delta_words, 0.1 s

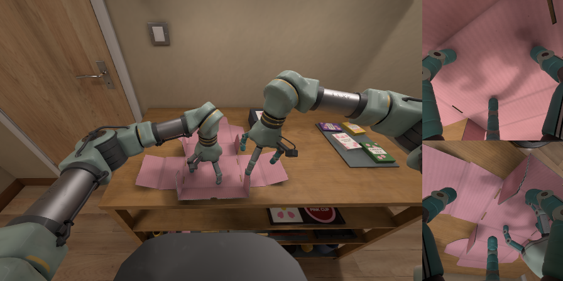R 142 410 360, -12 99 0, -99 -12 -1, 103, tips 0 -63 147, 50 29 147, -50 29 146. L -9 508 394, 1 100 0, -100 1 0, 111, tips 0 65 146, 52 -33 146, -56 -31 147. Base. Head -1 42. Camera 525, 0 67 74, 100 0 0

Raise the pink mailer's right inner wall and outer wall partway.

R right 16 up 1 away 8 tipleft 2 close 18t500507500i490494500m511494500 L left 2 down 11 near 2 tipleft 1 open 5t500501500i504500500m499498500 B500500500 E499500
